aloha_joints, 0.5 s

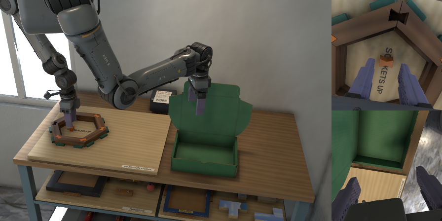R joints 15 -9 -30 80 -1 -97 32, 463 13 271, 0 0 -100, 0 -100 0, 94. L joints -54 29 -18 97 -2 -38 15, -16 295 65, 0 0 -100, 34 94 0, 40. Torso joints 735. Base. Camera 64 -1164 1007, 20 83 -53, 98 -21 3
[-0.939, 0.509, -0.316, 1.699, -0.027, -0.669, 0.262, 0.42, 0.267, -0.162, -0.522, 1.388, -0.021, -1.700, 0.566, 1.00, 0.735, 0.000, 0.000, 0.000]

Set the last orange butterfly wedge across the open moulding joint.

[-0.885, 0.467, -0.322, 1.603, -0.030, -0.631, 0.273, 0.00, 0.268, -0.162, -0.522, 1.388, -0.021, -1.700, 0.565, 1.00, 0.735, 0.000, 0.000, 0.000]
